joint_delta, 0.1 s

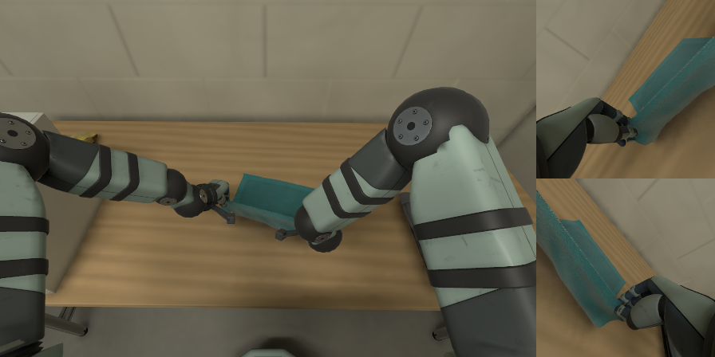R joints 119 -4 31 120 50 33 38, 471 -121 106, 8 -3 -100, 97 -23 9, 0, tips 15 38 102, 19 48 105, 3 46 104, -10 43 102. L joints 114 22 32 108 19 30 -29, 541 126 109, 9 -3 -100, -97 23 -9, 0, tips 14 -38 105, 19 -46 107, 3 -41 105, -10 -38 102. Torso joints 788. Base. Head 0 50. Camera 132 1 717, 64 0 -77, 0 -100 0

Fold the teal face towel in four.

R505523497476486494454500t503528482i498478490m501492496r500500500 L498489507466497485497500t505461475i496526486m502511493r500500500 E500499
